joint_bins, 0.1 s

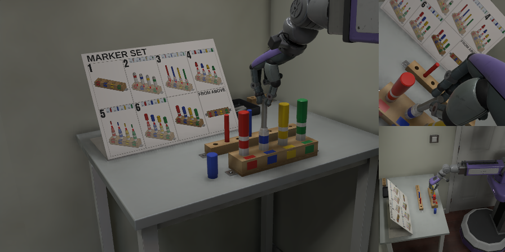R joints 6 87 32 12 -52 -20, 667 -17 167, 0 0 -100, 98 17 0, 5, tips 16 36 122, 24 55 121, 7 57 123, -9 30 71, -17 31 63. Torso joints 651. Base. Camera -84 504 425, 87 -38 -33, -41 -91 -5

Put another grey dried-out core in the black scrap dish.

128 133 128 127 123 129 0 128 128 128 128 128 128 128 128 128 128 128 128 128 128 128 128 128 128 128
